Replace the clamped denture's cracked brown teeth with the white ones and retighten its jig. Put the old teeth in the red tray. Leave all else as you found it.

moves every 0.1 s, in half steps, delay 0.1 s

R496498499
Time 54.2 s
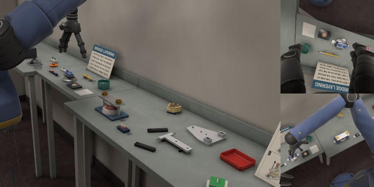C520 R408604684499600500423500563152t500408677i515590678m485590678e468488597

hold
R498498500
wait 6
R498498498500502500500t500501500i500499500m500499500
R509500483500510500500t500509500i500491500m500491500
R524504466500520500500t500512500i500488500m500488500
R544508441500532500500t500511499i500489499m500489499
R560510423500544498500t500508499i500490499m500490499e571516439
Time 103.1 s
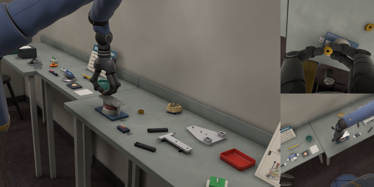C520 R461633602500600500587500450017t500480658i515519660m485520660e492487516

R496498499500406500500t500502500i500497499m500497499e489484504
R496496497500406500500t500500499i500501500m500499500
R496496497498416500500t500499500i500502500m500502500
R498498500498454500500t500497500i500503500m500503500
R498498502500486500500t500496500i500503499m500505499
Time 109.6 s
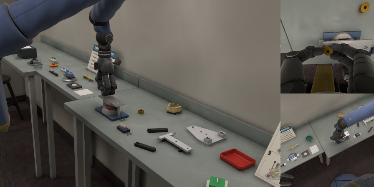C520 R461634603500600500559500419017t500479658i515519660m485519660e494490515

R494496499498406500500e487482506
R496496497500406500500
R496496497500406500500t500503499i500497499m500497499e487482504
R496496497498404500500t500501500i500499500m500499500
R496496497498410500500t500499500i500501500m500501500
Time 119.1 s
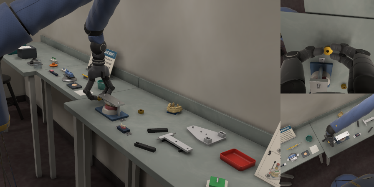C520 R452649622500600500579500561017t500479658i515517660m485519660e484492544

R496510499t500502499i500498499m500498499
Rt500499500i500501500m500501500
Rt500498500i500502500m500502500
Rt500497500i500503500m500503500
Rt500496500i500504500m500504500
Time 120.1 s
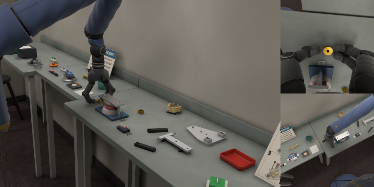C520 R452652621500600500579500561037t500469658i515529660m485529660e485494545

hold
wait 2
R498484502
R498466502t500497501i500504500m500503500
R498444500t500493505i500510507m500510507
R498426498t500491507
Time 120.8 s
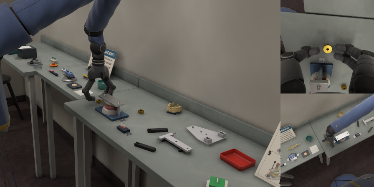C520 R452647622500600500579500561042t500467659i515531660m485531661e484492544

R501420496t500494506e481450466
R501426494498508500500
R504442488500544500500
R509460481500580500500
R516472474500596502500e525510458
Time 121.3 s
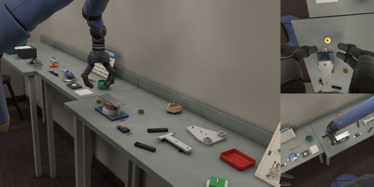C520 R453629619500600500591499541057t500460666i515539667m485539667e481480534

R519480469500600500500e526512456
R518486466500600500500e528518456
R516492464500602500500e530522456
R518496465500602500500e529524458
R518498465500600500500e529526458
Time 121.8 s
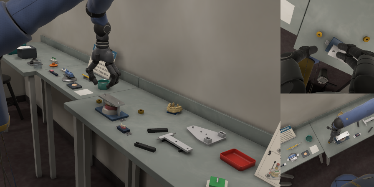C520 R459625610500600501585500448057t500460666i515539667m485539667e488484521

R518498465500600500500e527526458
R520498465500602500500e524524455
R520498463500602500500e522524455
R518498463500600500500e521524457
R518498463498600500500e521524457
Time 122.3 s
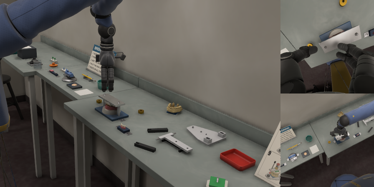C520 R465625600500600501505501400057t500460666i515539667m485539667e495490508

R518500466500600500500e519526459
R517508468500600500500e518528463
R515518472500594500500e519532471
R509534481498564500500e520536487
R504546490e517536505
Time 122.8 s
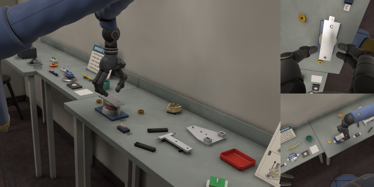C520 R470628591500600501424500435057t500460666i515539667m485539667e500496497

R500540498500504500500e513528508
R496528499t500501498i500497496m500498496e510522504
R496512499t500511493i500489493m500489493
Rt500512493i500488494m500488494
Rt500499500i500501501m500501501
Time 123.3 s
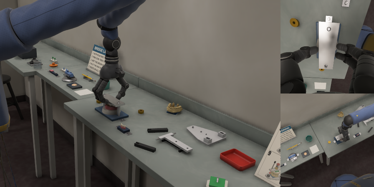C520 R470637590500600500421500439046t500465662i515534662m485534663e503502498

Rt500501501i500501502m500501502
Rt500505500i500498501m500498501
R498498502t500507498i500496499m500496499
Rt500506497i500494497m500495497
Rm500495497
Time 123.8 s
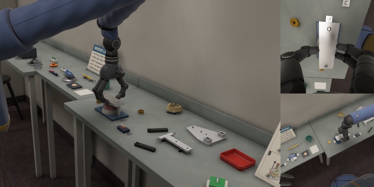C520 R470637590500600500421500439046t500466663i515534664m485534664e503502498

hold
Rt500505497i500495497
hold
R498490500m500496498
R498480500
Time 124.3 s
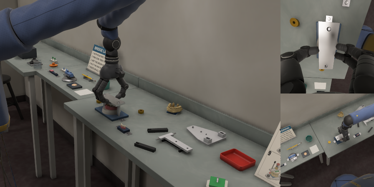C520 R470637590500600500421500439046t500465661i515533662m485533663e503502498

R496474501
R498472502
R503466509
R507458521
R518466548
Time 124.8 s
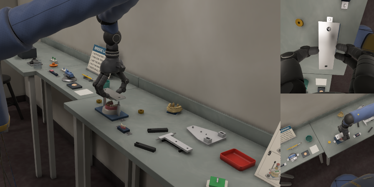C520 R471628592500600500421500439046t500465661i515533662m485533662e501498497

R534482577e490496559
R545496597e489502579
R546500603500500498500
R540516588
R530534566
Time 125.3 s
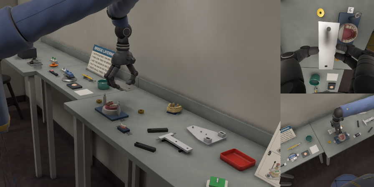C520 R482627614499600499421499439046t500465661i515533662m485533662e499498513

R518562539
R505582517e515554533
R499576504e514550523
R496554499e512538512
R496532497e507524505
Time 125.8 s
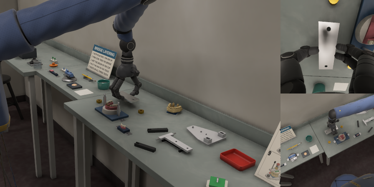C520 R486646622500600500421499439046t500465661i515533662m485533662e501509525

R496520499t500505498i500495498
R496508499t500502499i500498499m500498499
R498500500t500499501i500500501m500500501
Rt500498503i500502503m500502503
Rt500498504i500503505m500503505
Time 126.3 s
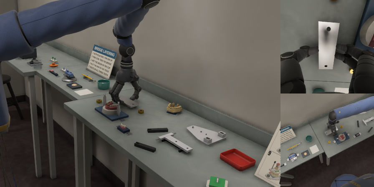C520 R486650622500600500421500439048t500464662i515534662m485534663e502513526

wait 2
Rt500498502i500501501m500501501
Ri500502501m500502500
Rt500498500
hold
Rt500499499i500501500m500501500
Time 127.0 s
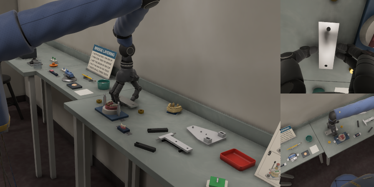C520 R486650621500600500421500439056t500460666i515538668m485539667e502513526

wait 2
R498488502
R496474501t500501498i500498496m500498496
R496454499t500511493i500490493m500490493
R496436499t500512493i500489493m500488493
R491426490i500490496m500490496
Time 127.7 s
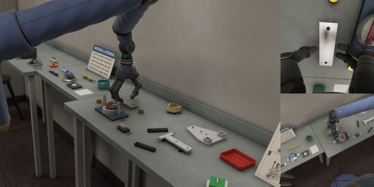C520 R486645621500600500421500439050t500463663i515535664m485535664e501510525

R486424477i500493499m500490499e489454468
R473442455t500502500i500495500m500495500
R461462433t500502500i500495500m500495500
R451482417t500507500i500495500m500496500
R445494406t500505500i500496500m500497500e508492430
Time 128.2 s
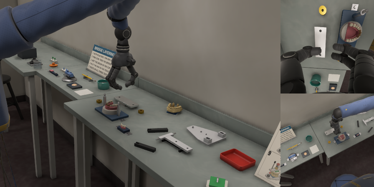C520 R480629612501600501421501439028t500472658i515523660m485522660e499499513

R447500408t500504500e507494432
R447504414t500499500e508502439
R462518437t500501499i500498499m500498499e511514461
R478532464t500499500i500499500m500499500e511522486
R488532486t500503499i500497499m500498499
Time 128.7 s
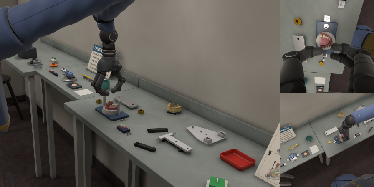C520 R467630589501600501421501439020t500477658i515519660m485519660e501498496

R494520497t500502501i500501501m500501501
R498508500
R498500500
hold
hold
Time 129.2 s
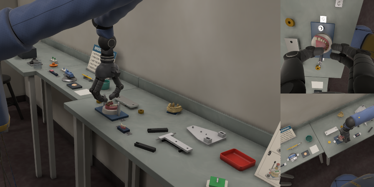C520 R466635587500600500421500439018t500479659i515519661m485519660e503501496

hold
R498510502
R498522502
R498524502
R498520502
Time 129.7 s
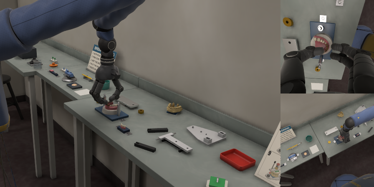C520 R466638587500600500421500439018t500479659i515520661m485519660e503503497

R496516501
R496510501
R498504500
hold
hold
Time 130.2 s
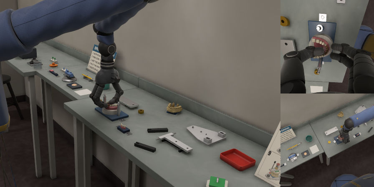C520 R466642587500600500421500439018t500479659i515520661m485519660e505506499

Rt500504500i500495500m500496500
Rt500505500i500494500m500495500
Rt500505500m500495500
Rt500504500i500494500m500495500
Rt500503500i500494500m500495500
Rt500504500i500494500m500495500
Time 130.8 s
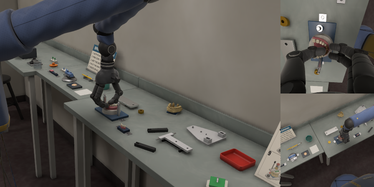C520 R466642587500600500421500439006t500485659i515513661m485514660e505506499

Rt500504500i500495500m500495500
Rt500500498i500498498m500499499
Rt500502497i500497497m500498498
Rt500504496i500496496m500497497
hold
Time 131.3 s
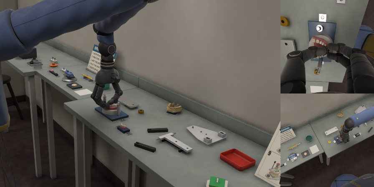C520 R466642587500600500421500439002t500485659i515510661m485510660e505506499

Rt500506497i500495497
hold
hold
R498490502t500505497
R498482502
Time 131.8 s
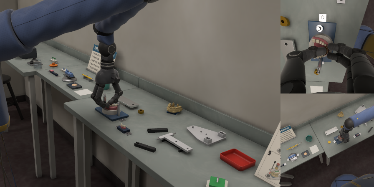C520 R466642587500600500421500439002t500486659i515510660m485510660e505506499

R496476501
R498470500500502500500e491482492
R503450496500506500500
R510434491500512500500
R528434476500518500500
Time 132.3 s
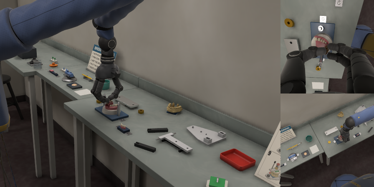C520 R467634587500600500419500441002t500486659i515510660m485510660e502501496

R549448462498524500500e494484430
R572468447498528500500e498498416
R588486438500530500500e502514405
R590494432500532500500e502522405
R591496430498532500500e500524413
